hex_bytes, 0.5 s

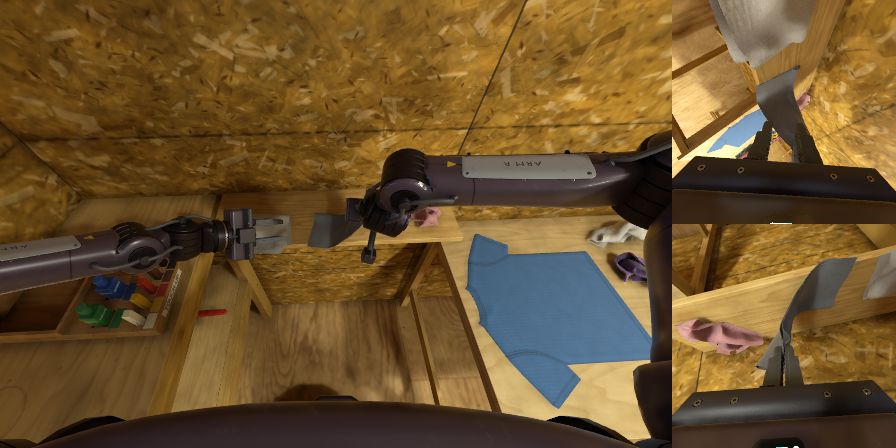R 72 486 425, -5 73 68, -99 -10 4, 3. L -143 518 387, 73 49 47, 0 -69 72, 30. Base. Head 0 52. Camera 1636, 0 79 62, 100 0 0

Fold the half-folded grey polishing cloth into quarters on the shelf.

5939164F36A082952EF2B7F67FF803800800800BAB800800800800800
